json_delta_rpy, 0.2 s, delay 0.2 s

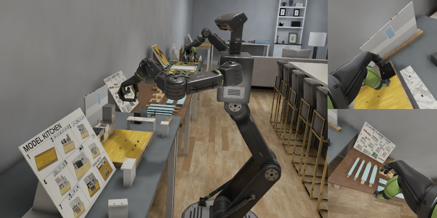R 300 -499 318, 1 -1 -100, 98 -17 1, 68, tips 15 5 125, 24 88 126, 6 88 125, -10 40 66, -22 39 59. L 564 161 174, 3 0 -100, -100 0 -3, 45, tips 16 -14 124, 24 -75 125, 7 -75 125, -10 -42 56, -22 -42 51. Base. Camera 144 1756 598, 14 -95 -28, -99 -15 4

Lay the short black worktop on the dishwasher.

{"right": {"grip": 0.71}, "left": {"position": {"x": 26.4, "y": 42.4, "z": 11.3}, "grip": 0.32}}
